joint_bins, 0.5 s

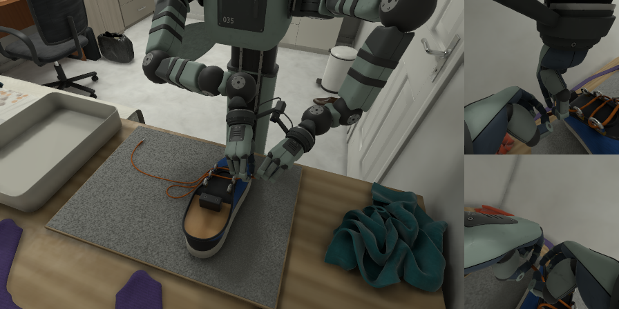R joints 55 -1 115 83 22 71 -79, 557 159 127, 24 34 -91, 97 -5 24, 6, tips 15 26 90, 15 53 92, 6 37 62, -8 34 55. L joints 111 33 4 110 -59 35 -63, 559 175 129, 49 -45 -75, -81 8 -58, 0, tips 15 -31 91, 16 -43 92, 6 -36 57, -8 -35 51. Torso joints 741. Base. Camera 939 224 582, -68 -19 -71, -30 95 3

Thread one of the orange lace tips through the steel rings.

129 128 126 126 127 126 129 18 128 129 128 129 126 128 128 128 128 128 128 128 128 128 128 129 128 128 127 0 128 128 128 128 128 128 128 128 128 128 128 128 128 128 128 128
